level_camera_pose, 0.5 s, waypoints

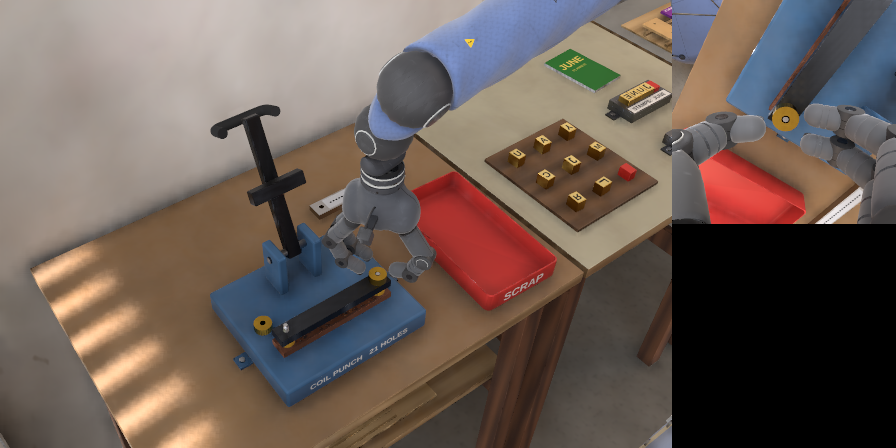R 58 877 779, 1 100 -1, -92 1 39, 32, tips 0 -28 158, 15 27 160, -15 27 160. Camera 1779, -1 71 71, 100 1 0
R514719445501600499408501539032t500500500i500500500m500500500

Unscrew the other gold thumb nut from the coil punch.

R514724445500600499408501538004t500506499i500487499m500489499
